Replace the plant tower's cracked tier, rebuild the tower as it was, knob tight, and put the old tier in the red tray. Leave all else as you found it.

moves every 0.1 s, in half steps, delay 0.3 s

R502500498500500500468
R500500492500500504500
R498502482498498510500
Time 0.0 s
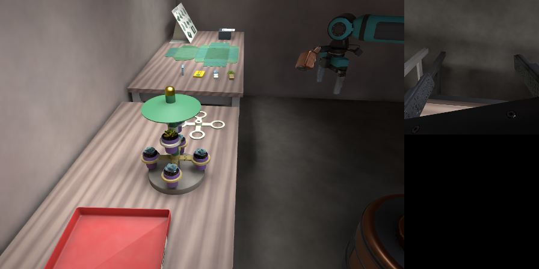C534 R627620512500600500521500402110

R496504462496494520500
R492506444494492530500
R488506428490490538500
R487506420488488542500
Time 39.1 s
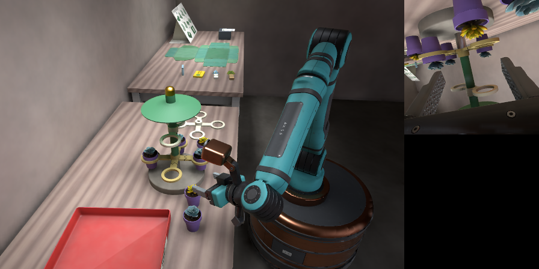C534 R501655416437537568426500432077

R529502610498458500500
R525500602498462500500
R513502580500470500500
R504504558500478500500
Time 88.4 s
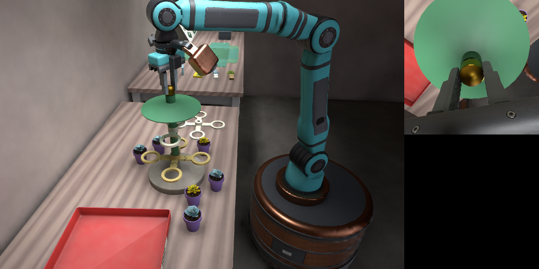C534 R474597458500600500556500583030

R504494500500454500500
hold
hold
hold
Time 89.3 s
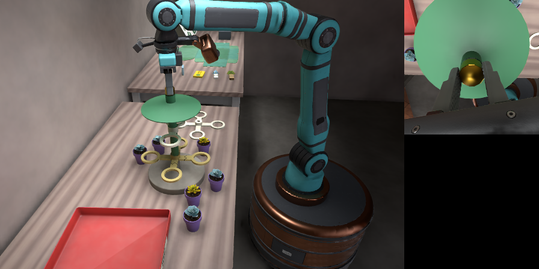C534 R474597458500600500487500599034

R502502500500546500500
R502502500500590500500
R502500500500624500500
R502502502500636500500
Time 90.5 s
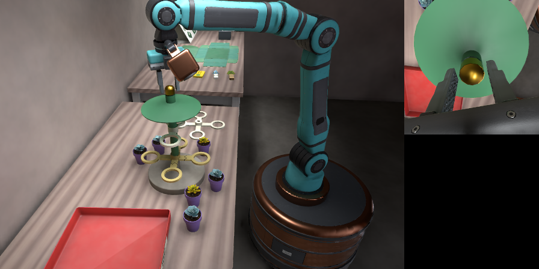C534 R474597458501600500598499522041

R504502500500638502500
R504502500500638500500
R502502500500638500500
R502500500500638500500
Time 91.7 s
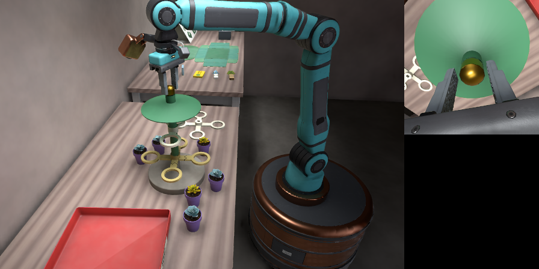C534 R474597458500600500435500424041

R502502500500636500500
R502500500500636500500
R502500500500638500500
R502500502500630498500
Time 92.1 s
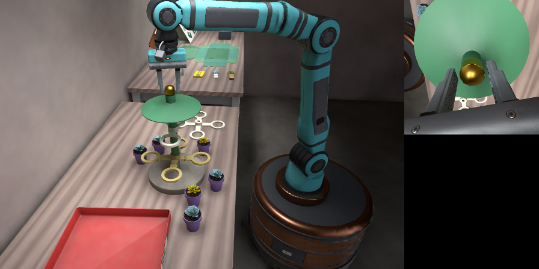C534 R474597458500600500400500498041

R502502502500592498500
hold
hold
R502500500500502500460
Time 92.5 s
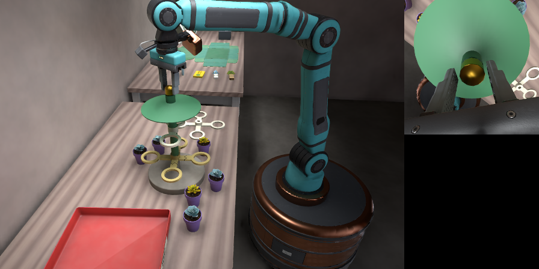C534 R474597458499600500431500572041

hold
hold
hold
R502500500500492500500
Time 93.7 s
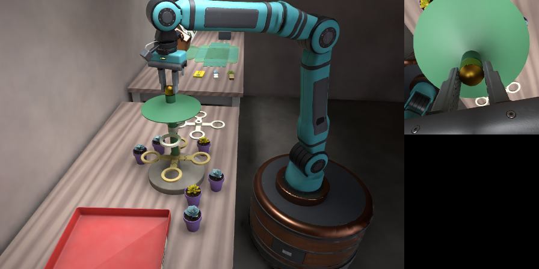C534 R474597458500600500404500527031

R504498500500360500500
R504498500500360500500
R504498500500362500500
R504498500500362500500
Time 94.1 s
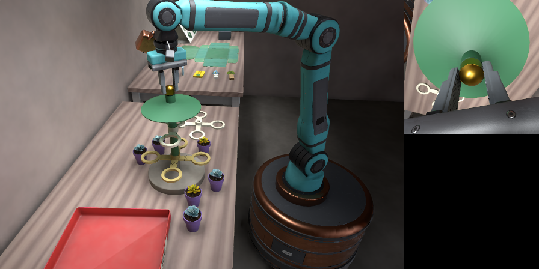C534 R474597458500600500415500447031

R504498500500362500500
R504498500500362500500
R504498500500362500500
R504496500500362500500
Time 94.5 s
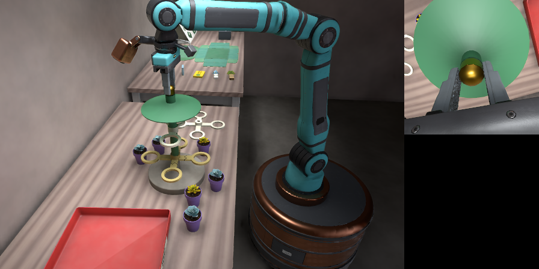C534 R474597458500600500483500401031

R504496502500362500500
R504496502500362500500
R504496502500362500500
R504496502500362500500
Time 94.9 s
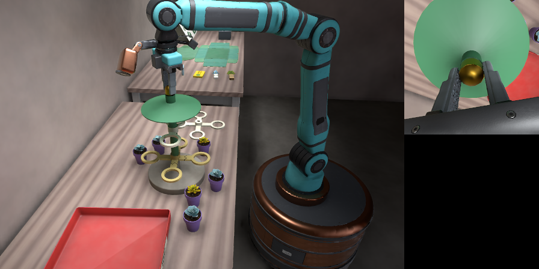C534 R474597458500600500562500421031

R504496502500362500500
R504496502500362500500
R504496502500362500500
R504496502500362500500
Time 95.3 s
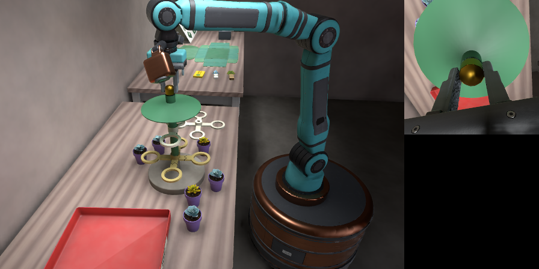C534 R474597458500600500600500493031

R504494502500362500500
R502494502500362500500
R502494502500362500500
R502494502500370500500
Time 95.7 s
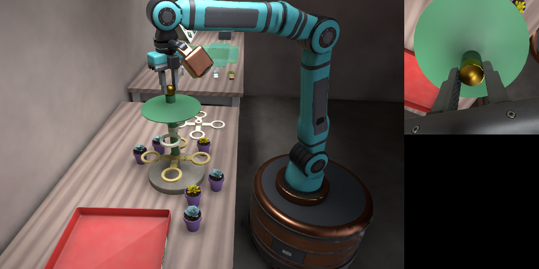C534 R474597458500600500572500569031

R502494500500410500500
R502494500500454500500
hold
hold
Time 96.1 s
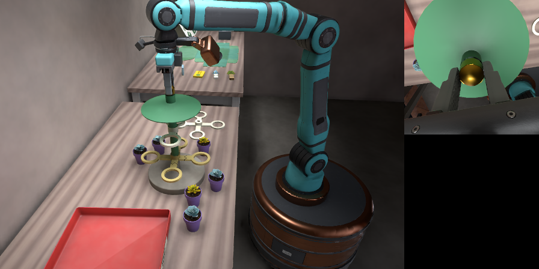C534 R474597458500600500499500600031

hold
R502494502500500500510
hold
R502500502500508500500
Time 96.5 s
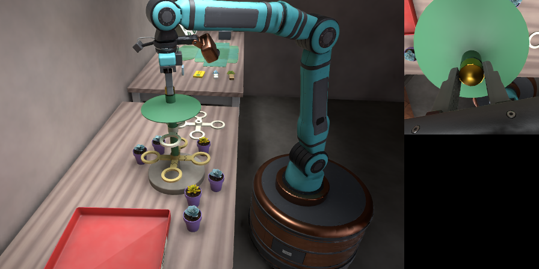C534 R474597458500600500488500599031

R502504500500546500500
R502502500500590500500
R502502500500624500500
R502502500500636500500
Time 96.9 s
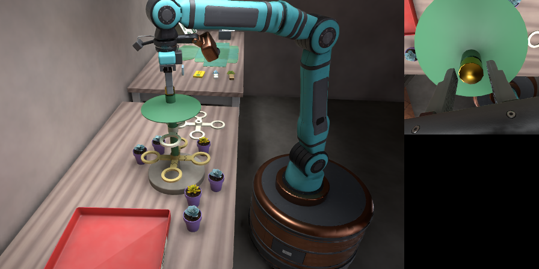C534 R474596458500600500490500600041

R502502502500638500500
R502502502500638500500
R502502502500638500500
R502502500500638502500
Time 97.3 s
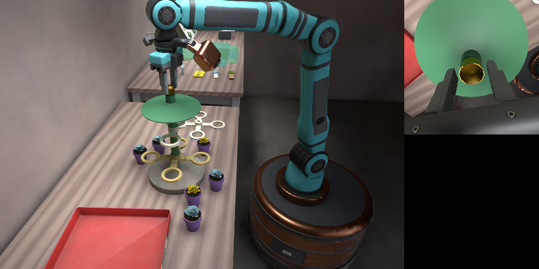C534 R474596458500600500558500582041

R502500500500638502500
R502500500500638502500
R502502502500638502500
R502502502500638502500
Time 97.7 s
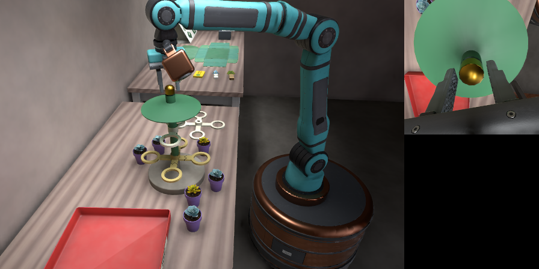C534 R474596458501600500599499512041

R504502502500638502500
R504500500500638502500
R502502500500636500500
R502502500500636500500
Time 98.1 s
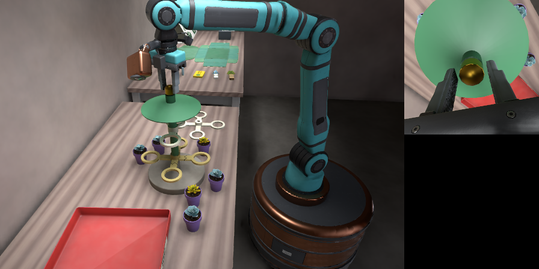C534 R474597458500600500575500434041

R502502500500636500500
R502500500500638502500
R502500500500638502500
R502500502502638500500
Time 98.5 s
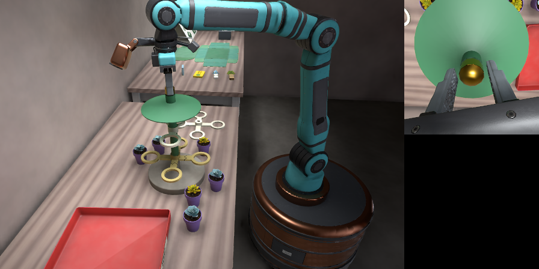C534 R474597458501600500502500400041

R502502502502638500500
R502502502502638500500
R502502500500638500500
R502500500500638500500
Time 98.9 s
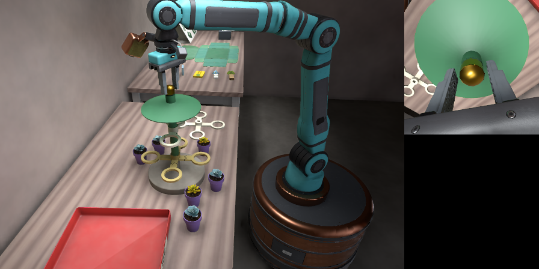C534 R474597458500600500427500432041

R502500500500636500500
R502502500500636500500
R502502500500638500500
R502502502500630498500
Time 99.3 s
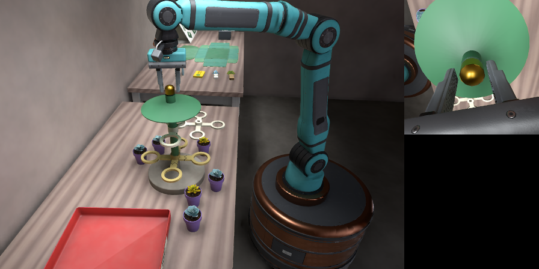C534 R474597458500600500400500509041

R502500502500592498500
hold
R502500500500514500500
R502502500500502500460
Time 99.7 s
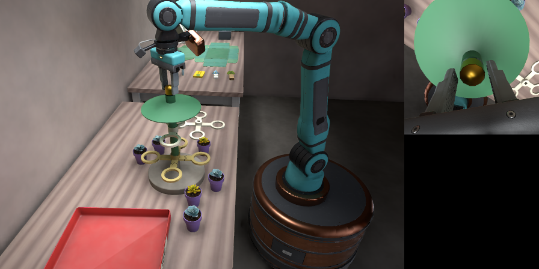C534 R474597458500600500437500578041

hold
hold
hold
R504500500500492500500
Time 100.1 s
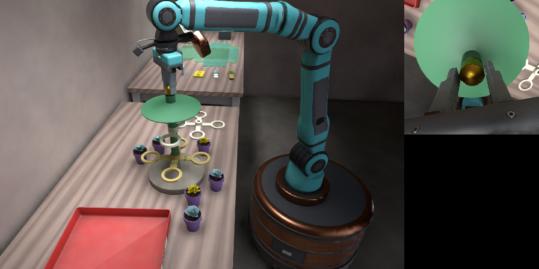C534 R474597458500600500447500585031

R504500500500452500500
R504500500500408500500
R504500500500374500500
R504500500500364500500
R504500500500362500500
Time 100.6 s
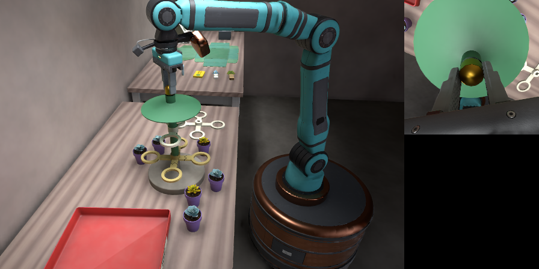C534 R474597458500600500441500581030

R504500500500362500500
R504500500500362500500
R504500500500360500500
R504498500500360500500
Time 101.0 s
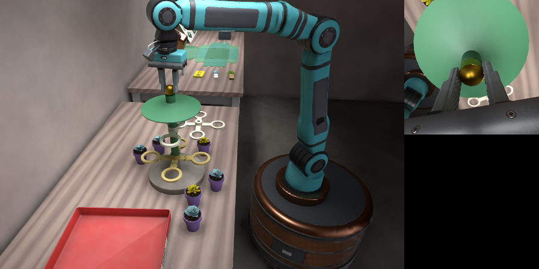C534 R474597458500600500401500517030

R504498500500360500500
R504498500500362500500
R504498500500362500500
R504498500500362500500
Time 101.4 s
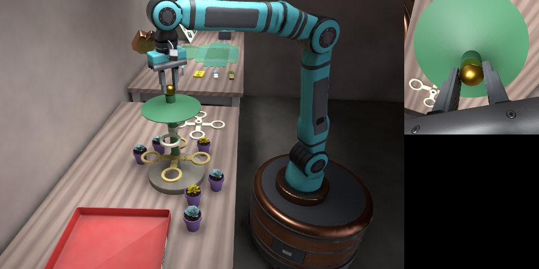C534 R474597458500600500422500438030

R504498500500360500500
R504498500500360500500
R504498500500360500500
R504498500500362498500
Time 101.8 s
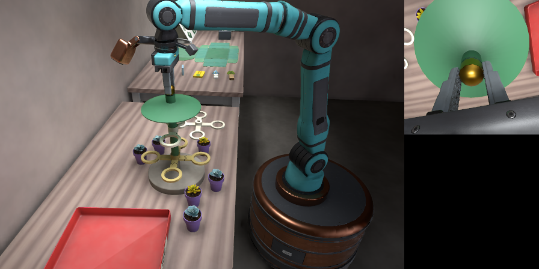C534 R474597458500600500493500400030

R504496500500362498500
R504496500500362500500
R504496500500362500500
R504496500500362498500
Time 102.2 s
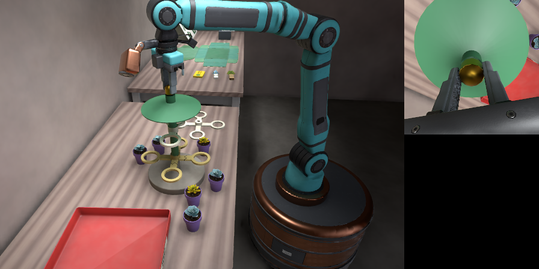C534 R474597458500600500569500428030

R504496500500362498500
R504496500500362498500
R504496500500362498500
R504496500500362498500
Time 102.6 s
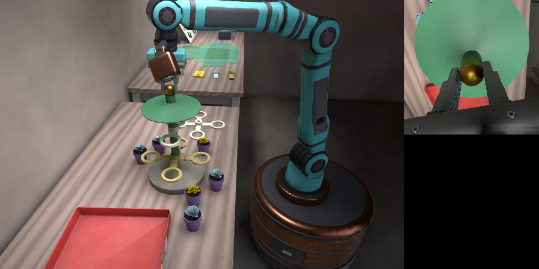C534 R474597458500600500600500503030

R502498502500362498500
R502498502500362500500
R502498502500370500500
R502500500500408500500
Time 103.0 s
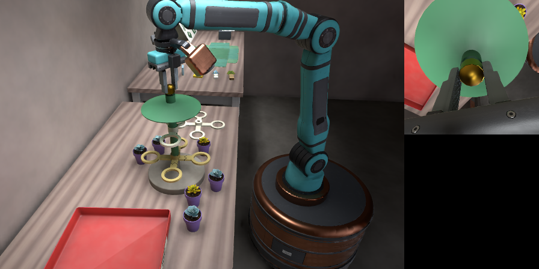C534 R474596458500600500565500576030

R502500500
hold
hold
hold
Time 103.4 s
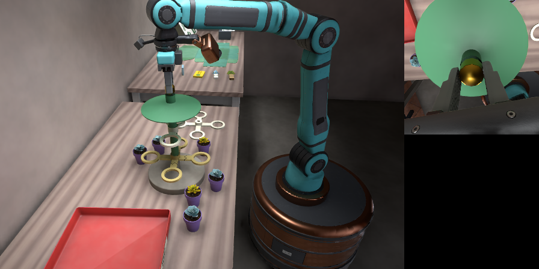C534 R474596458500600500494500600030

hold
R502494502500504500500
R502488502500512500500
R502478500500524500500
R502470500500532500500
R502464500500538502500
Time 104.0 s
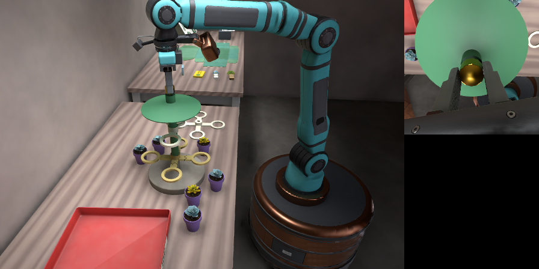C534 R474596458500600500488500599030

R502466506500538500500
R502480522500538500500
R500500546500538500500
R500526576500538500500
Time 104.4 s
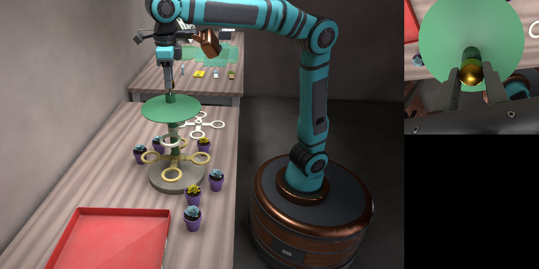C534 R474591458500600500505500600030

R495546598500536500500
R489564608500528500500
R485570610500522500500
R483568612500520500500
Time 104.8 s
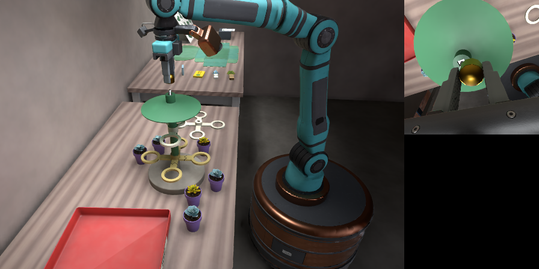C534 R474590464500600500528500596030

R485558618500522500500
R489546624502528500500
R493540628502532500500
R497538624502534502500
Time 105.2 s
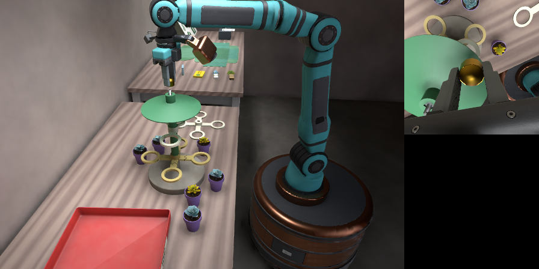C534 R472602483501600499543500590030

R499546618502534502500
R499566602502530500500
R499590586500526500500
R500612566500520500500
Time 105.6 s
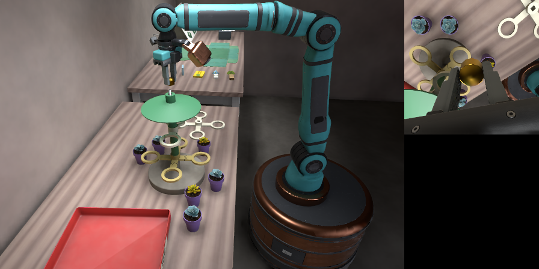C534 R470609504501600499559500581030

R502620550500516500500
R502626536502512500500
R502628528500508500500
R502630522500506500500
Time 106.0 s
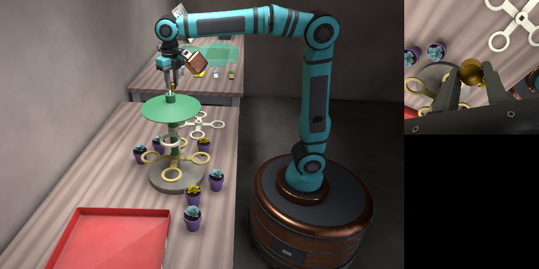C534 R470623521500600499571500570030

R502630516500504500500
R502630512500504500500
R502630508
R502628506500502500500
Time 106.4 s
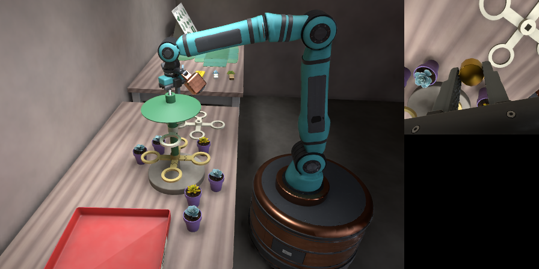C534 R469646526501600499575500566030

R502622502
R502602502
R502578500
R504548500
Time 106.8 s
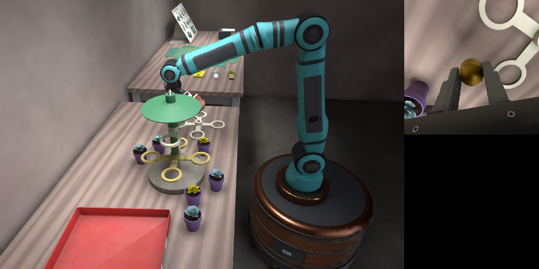C534 R469669528501600499577500564030

R502528498
R502512500
hold
hold
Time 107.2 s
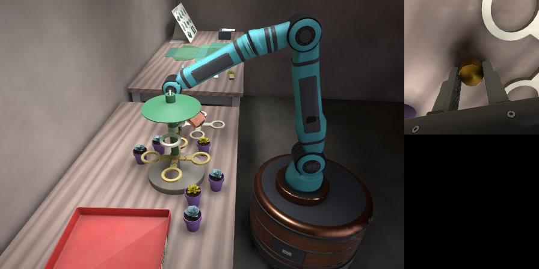C534 R469684529501600500577500564030

R502504500500502500515
hold
hold
hold
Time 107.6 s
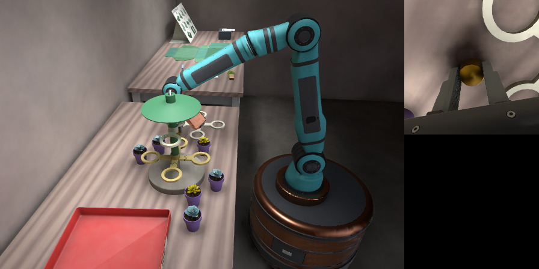C534 R469685529501600499577500564030

R502490500
R502474500
R502446498
R500416498
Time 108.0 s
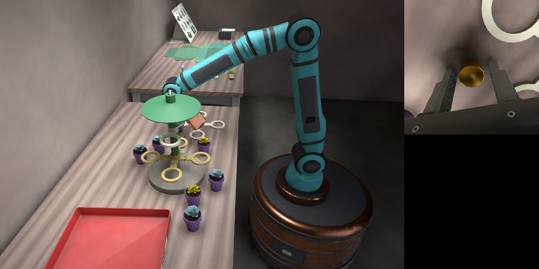C534 R470686529501600499577500564045

R500390496
R500374492500498500500
R500368486
R500368480
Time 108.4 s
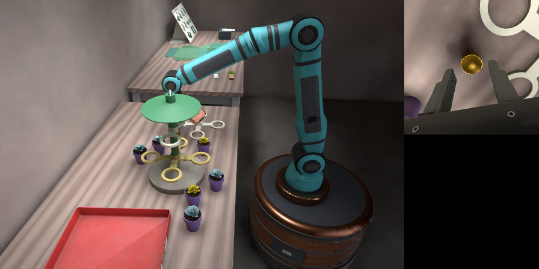C534 R469676528501600499577500564045

R498368474500498500506
R498370464
R494376452500496500500
R492382438500494502500
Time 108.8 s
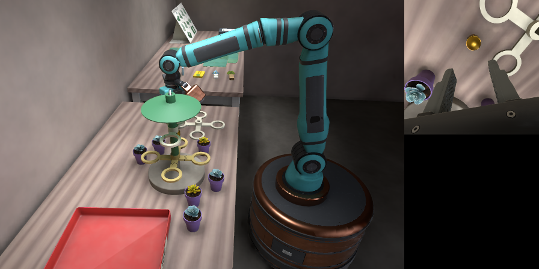C534 R469653526501600499577500564046

R490390424500492502500
R491400414500492500500
R489408404500492500500
R487414398500490500500
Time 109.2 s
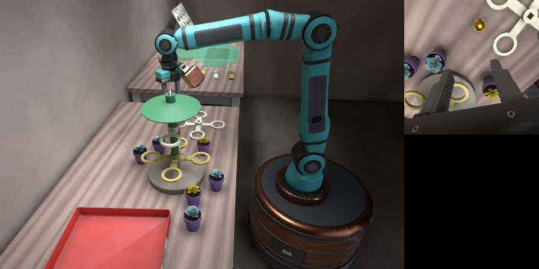C534 R468631518500600499575500566051

R487416394500488500500
R485422392500486500500
R489428388500484500500
R499434384500482500500
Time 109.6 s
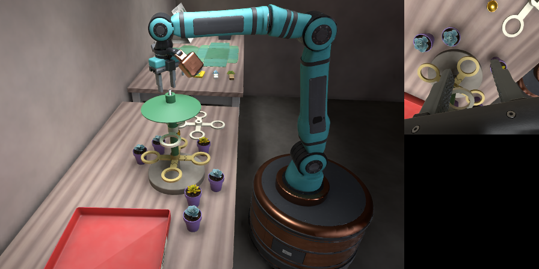C534 R465614501500600500571500570051

R515438384498482500500
R535442384498484500500
R549452392498486502500
R555466400500488502500
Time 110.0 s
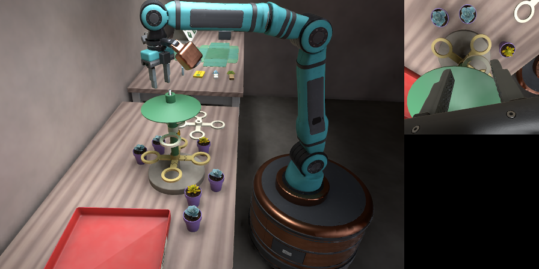C534 R464602482501600501564499577051

R549488422500492500500
R534510448500494500500
R518520474
R508516490
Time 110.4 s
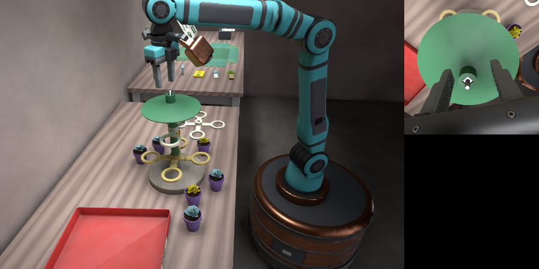C534 R471593463500600500558500582051

hold
hold
hold
R502514502498498500500
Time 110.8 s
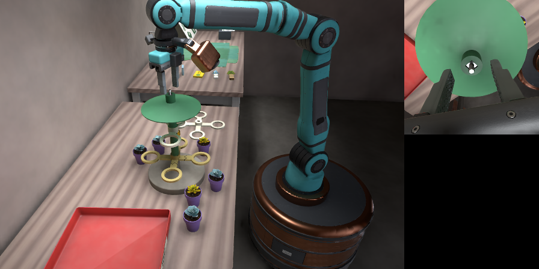C534 R474596458500600501556500583051

R502528502
R502540502
R502544500
R502536500
R502526500
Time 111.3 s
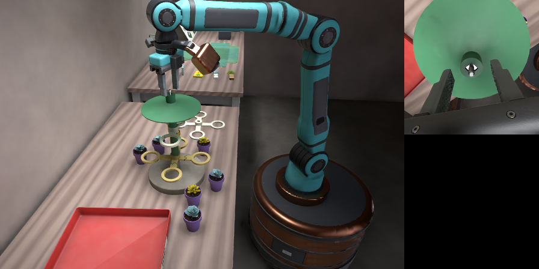C534 R474599458500600500555500583051

hold
hold
hold
R502500500500500500494
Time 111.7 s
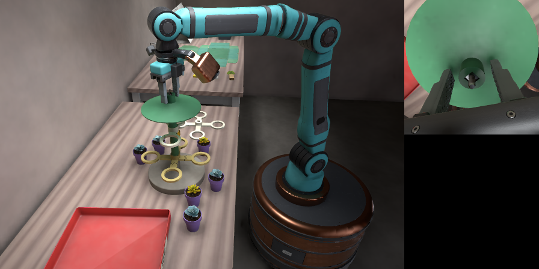C534 R474604458500600500555500583051

hold
R502500500500500500494
hold
R502502502500500500494
hold
